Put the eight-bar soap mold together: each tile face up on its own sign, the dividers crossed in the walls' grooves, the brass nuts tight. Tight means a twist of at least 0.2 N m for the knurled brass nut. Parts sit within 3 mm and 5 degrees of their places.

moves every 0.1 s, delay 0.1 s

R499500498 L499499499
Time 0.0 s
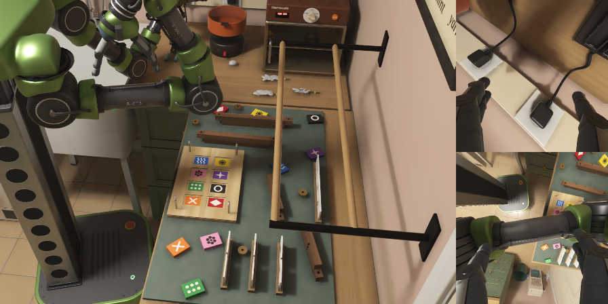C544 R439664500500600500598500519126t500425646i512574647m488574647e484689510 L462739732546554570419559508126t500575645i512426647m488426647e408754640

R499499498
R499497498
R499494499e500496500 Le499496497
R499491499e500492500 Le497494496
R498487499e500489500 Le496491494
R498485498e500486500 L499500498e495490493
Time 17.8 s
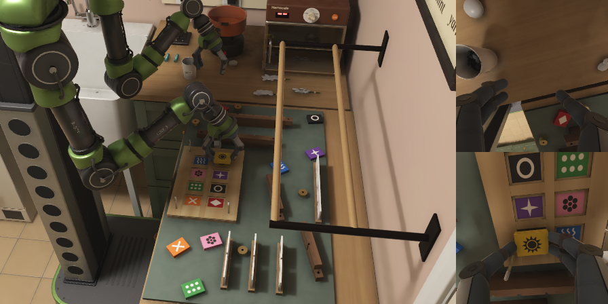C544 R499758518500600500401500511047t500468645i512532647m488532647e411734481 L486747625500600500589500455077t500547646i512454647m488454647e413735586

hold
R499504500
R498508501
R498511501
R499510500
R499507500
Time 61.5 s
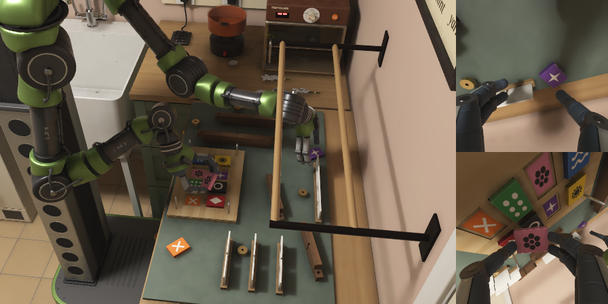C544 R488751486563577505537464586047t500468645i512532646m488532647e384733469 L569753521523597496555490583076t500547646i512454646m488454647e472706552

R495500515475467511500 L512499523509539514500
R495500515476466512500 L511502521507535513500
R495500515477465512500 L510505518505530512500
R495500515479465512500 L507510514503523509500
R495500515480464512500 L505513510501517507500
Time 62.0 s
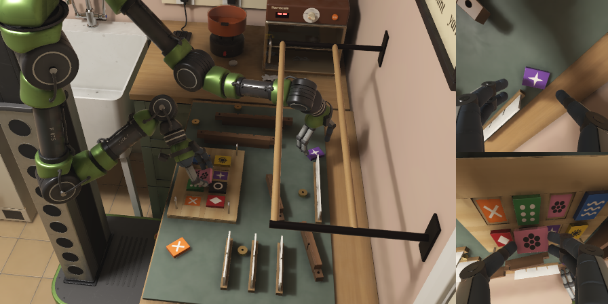C544 R486751492547588504494499600047t500468645i512532646m488532647e388734469 L574754529503600500588497548076t500547646i512454646m488454647e477703556

R495500515482463512500 L502513506500510504500
R495500515484462513500 L500511503
R495499515485462513500
R495497515487461513500
R495496515488461513500
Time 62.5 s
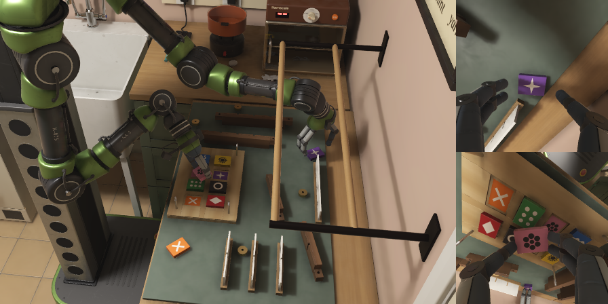C544 R484752499528596502442515580047t500468645i512532646m488532647e390734469 L574758530500600500592500540076t500547646i512454646m488454647e479702558

R495497515490460513500
R495498515492460513500
R495500515494461512500
R496503513495464511500
R496507512497469510500
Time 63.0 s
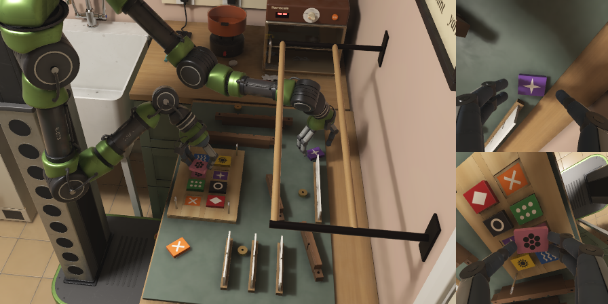C544 R481752505509600501407508536047t500468645i512532646m488532647e393734471 L574759530500600500592500540076t500547646i512454646m488454647e478702558

R497511509498475508500
R497514507499482506500
R498514504500489504500
R498511502
hold
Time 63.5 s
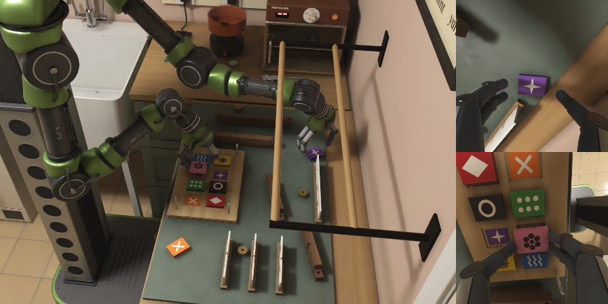C544 R481757507500600500401500511047t500468645i512532646m488532647e393734472 L574758530500600500592500540076t500547646i512454646m488454647e478702558

R499503501
hold
hold
hold
R499503500499500500500 L499503501t500496500i500505500m500504500
R499507499 L499507501m500505500
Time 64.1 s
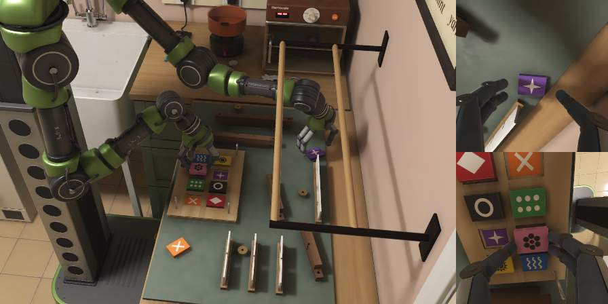C544 R481758507499600500401499511047t500468645i512532646m488532647e393734471 L574759530500600500592500540076t500547646i512454646m488454647e478702558

R499509499 L499510501t500496500i500505500m500505500
R499509500500501501500 L499511500t500495500i500505500m500505500
L498510500t500495500i500505500m500505500
L498509500t500495500i500505500m500505500
R499501500500500500500 L498507501t500495500i500505500m500505500
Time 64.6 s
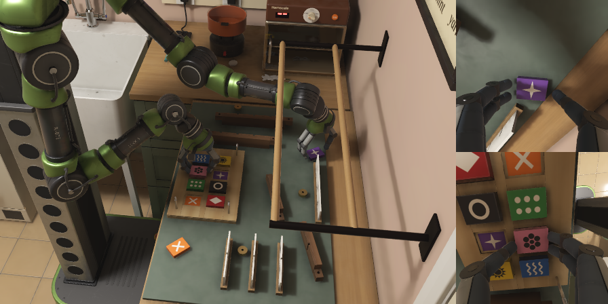C544 R481761507499600500401499512047t500468645i512532646m488532647e392734471 L574763530500600500592500540061t500540646i512462646m488461647e479702558

L499505501t500495500i500505500m500505500
Lt500495500i500505500m500505500
Lt500495500i500505500m500505500
Lt500494500i500505500m500505500
R499501501 Lt500499500i500501500m500501500
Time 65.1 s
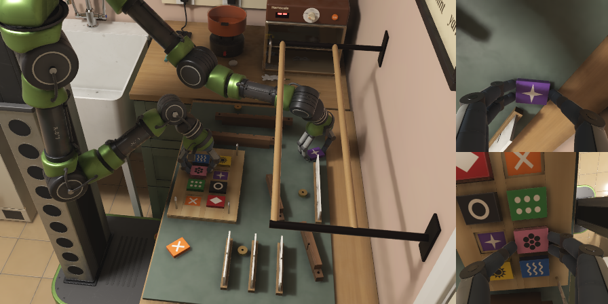C544 R481761507499600500401499512047t500468645i512532646m488532647e392734471 L574764530500600500592500540049t500534646i512468647m488468647e479702558

Lt500493498i500504499m500504499
Lt500487496i500509498m500509498
Lt500483495i500512497m500512497
Rt500511498i500490498m500490498 L499498500t500485496
Rt500504499i500497499m500496499 L497494500i500513497m500513497
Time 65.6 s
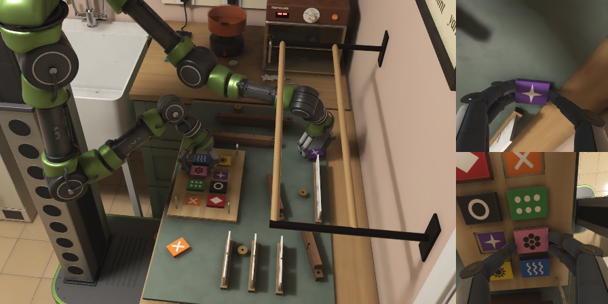C544 R481761507499600500401499512047t500468645i512532646m488532647e392734471 L574765530500600500592500540047t500532645i512468646m488468646e479702558

R499500500t500499500i500501500m500501500 L494488499500501500500
R499498500t500498500i500502500m500502500 L486483496500503500500
R499496500t500497500i500503500m500503500 L477481492501505499500
R499490499t500496500i500504500m500504500 L463482487501507499500
R498484497500501500500t500493500i500506500m500506500 L451485484501509499500
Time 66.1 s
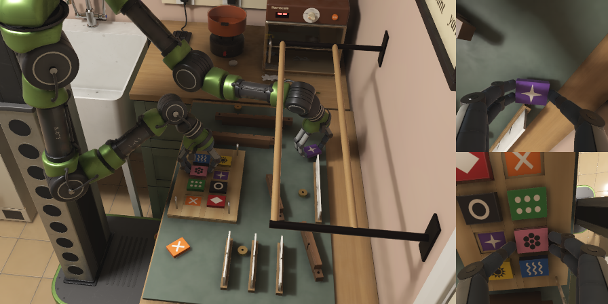C544 R481760507499600500401499512054t500465645i512536646m488536647e392734471 L568759528501600500593499536046t500532645i512468646m488468646e472708558

R498478490499503500500 L442488482500511499500
R497474481499507501500 L437491480500512500500
R496474466499512502500 L435492479500512500500
R496476453499517502500 L435492479500513501500
R495481442498521502500 L435492479500513501500
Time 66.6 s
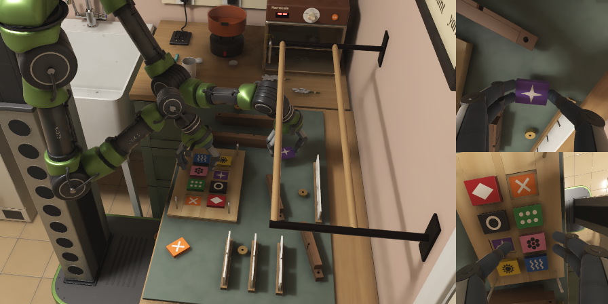C544 R480750497497600500403497523064t500459645i512540646m488540647e394734473 L543755520502600500598498520046t500532645i512468646m488468646e454722560

R494485435497524502500 L436492478500513501500
R492489432497525503500 L436492478500512501500
R491492431496525502500 L436493478500512501500
R490497431496524502500 L435495479500512502500
R488502431495524502500 L437498480500512502500
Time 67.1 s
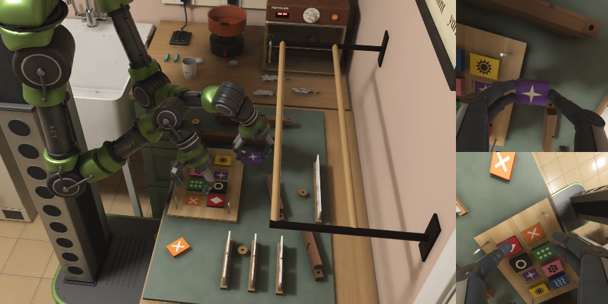C544 R477746470494600498416496554064t500459645i512540646m488540647e393734475 L517752510501600500600499502046t500532645i512468646m488468646e439728563

R486508432495523501500 L444503482500511502500
R484514435495522501500 L453508485500510501500
R484520442495519500500 L465511489500507501500
R486524452496515500500 L477512493
R489523466497511500500 L487511497500502501500
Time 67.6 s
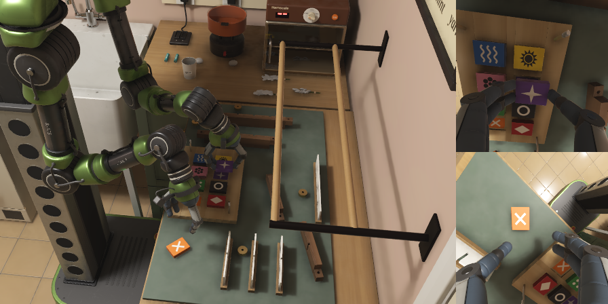C544 R472752444492600495435498576064t500459645i512540646m488540647e390734479 L499755504500600500599500490046t500532645i512468646m488468646e429731567

R492520478497507500500 L494510499
R496515489
R497511495 L499503501
R498507499
hold
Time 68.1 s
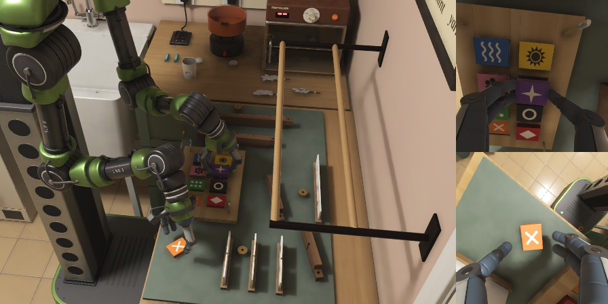C544 R470758438491599494440500580064t500459645i512540646m488540647e388734480 L497758504499600500599501489046t500532645i512468646m488468646e428732568

hold
hold
hold
R499503501t500505500i500495500m500495500 L500504501
R499507501 L500508501499500501500
R498510501501500500500t500505500i500495500m500495500 L500510501
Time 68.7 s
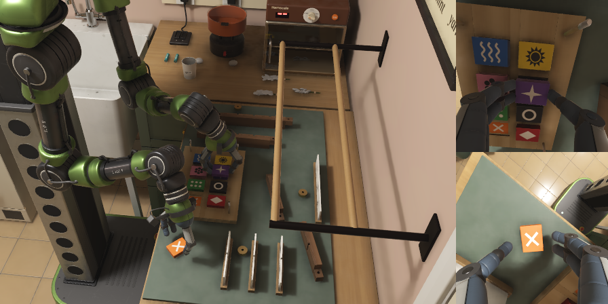C544 R470760438491599493440500580058t500462645i512537646m488537647e387734481 L498759504499600500599501489046t500532645i512468646m488468646e428732568

R498511500t500505500i500495500m500495500 L500509501
R499510500t500505500i500495500m500495500 L499506501
R499509500t500505500i500495500m500495500
R499507500t500505500i500495500m500495500 L499502501
Rt500504500i500495500m500495500
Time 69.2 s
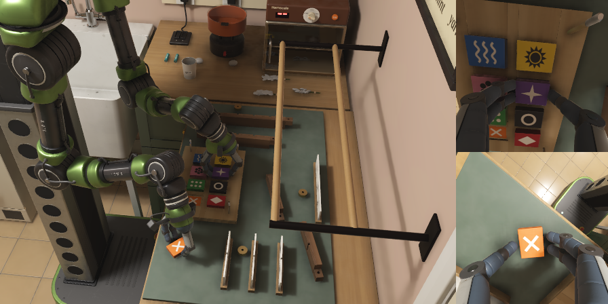C544 R469764438491599494440499580044t500469645i512530647m488530647e386733481 L498761504499600500599501489046t500532645i512468646m488468646e428732569

R499502500t500505500i500495500m500495500
Rt500504500i500495500m500495500
R499500501t500499500i500495500m500495500
Rt500503499i500498499m500497499
Rt500509497i500494498m500493498
Rt500516495i500490497m500490497
Rm500489497
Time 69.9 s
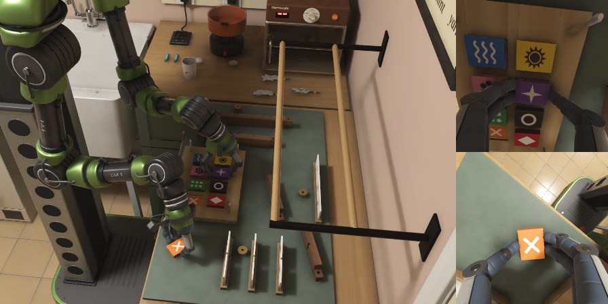C544 R469764438491599494440499580035t500473644i512526646m488526646e385733481 L498761504499600500599501489046t500532645i512468646m488468646e428732568

R499499501i500489497 Lt500489498i500510498m500510498
R499493501499501499500 L499501501t500496500i500504500m500503500
R500487501499504498500 L499500501500500500500t500501500i500499500m500499500
R501481502499509495500 L499499501t500502500i500498500m500498500
R503479503498515492500 L500496501t500503500i500497500m500497500
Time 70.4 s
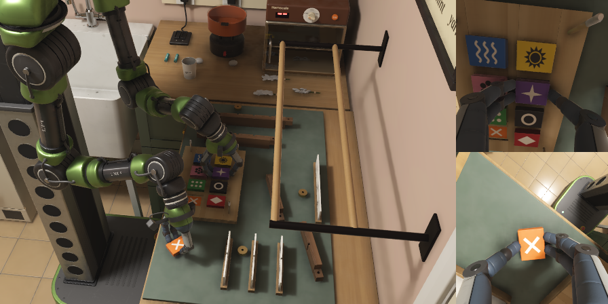C544 R470761438493600494444501583035t500474644i512526646m488526646e386733481 L498761504499600500599501489050t500534645i512467646m488467647e428732568

R504481505498522489500 L500490501t500503500i500497500m500497500
R505485507498529486500 L500484500500498500500i500497500m500497500
R505491508499534483500 L502479499498493499500t500502500
R506495508501536481500 L505478497497487498500
R506497508502537481500 L509481494494478497500
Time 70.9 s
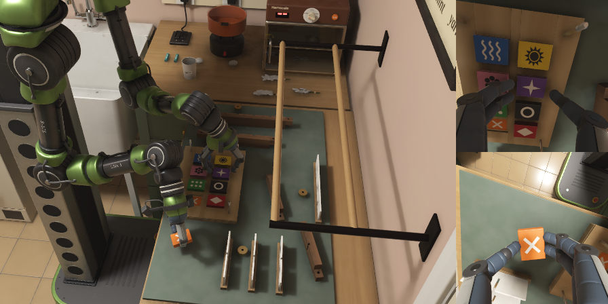C544 R472756441510599492481510598035t500474644i512526646m488526646e384733480 L499755503500600498600500495056t500537645i512464646m488464646e430731566

R507499507504538480500 L513486492491471496500t500501501
R507500508506538480500 L515492490489465496500
R507501508508537480500 L517497490487462497500
R506500508509536480500 L518500489486460498500
R506500508511536479500 L519502489485459500500
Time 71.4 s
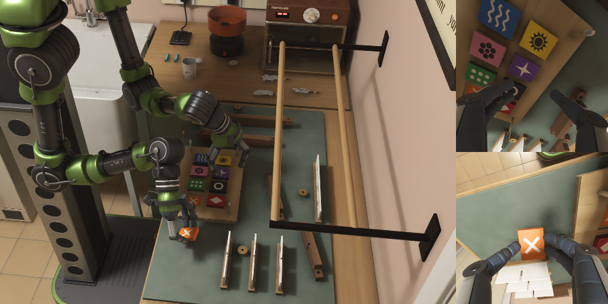C544 R476756444533594489535499594035t500474644i512526646m488526646e384733479 L505752499508598484591499542057t500538646i512464646m488463646e433729562

R507500508513535479500 L519503489484459501500
R507501508514535479500 L519504489483460502500
R507500508516534479500 L518504489482461503500
R507499508518533479500 L518505489482461505500
R507498508519532480500 L518504489481461506500
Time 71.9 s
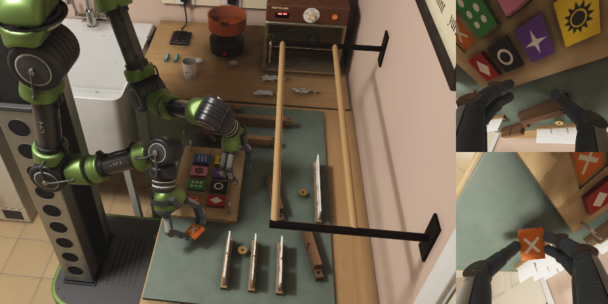C544 R480756447553583485570466563035t500474644i512526646m488526646e382733479 L513753493518593469554517582057t500538646i512464646m488463646e439726557

R507498509521532480500 L519504490480462508500
R508497509523531481500 L519504489479463509500
R509496510524531482500 L519504490479463510500
R511494510525531484500 L518503490478464512500
R512494511526530486500 L518503490478464513500
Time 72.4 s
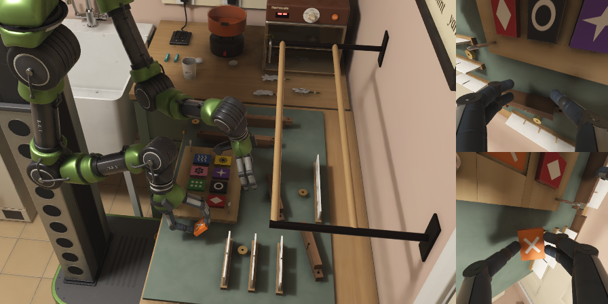C544 R484755450567572483574434513035t500474644i512526646m488526646e380732481 L522755488527585455502547588057t500538646i512463646m488463646e446723555

R512493512528530488500 L517502490478465515500
R511493514529530490500 L517500491479466518500
R509493516530530492500 L516499492480467520500
R505494520530530495500 L516497493481467522500
R500495523530530499500 L515497494483468524500
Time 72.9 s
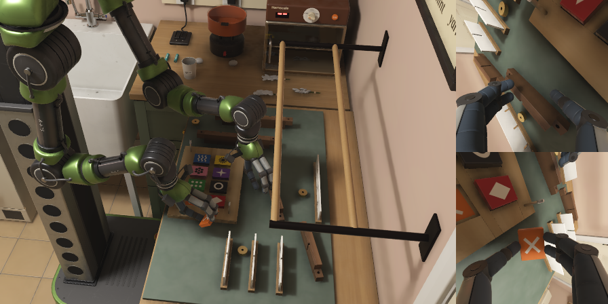C544 R489753456569570482558431456035t500474644i512526646m488526646e383733482 L529756484532577445450563560057t500538646i512463646m488463646e453720555

R495497526530530503500 L514495495485468525500
R491498528529530507500 L513493497487469527500
R488499529528530510500 L513491498489469528500
R486499528526531513500 L511490500491469530500
R486499527525531516500 L510490502493470530500
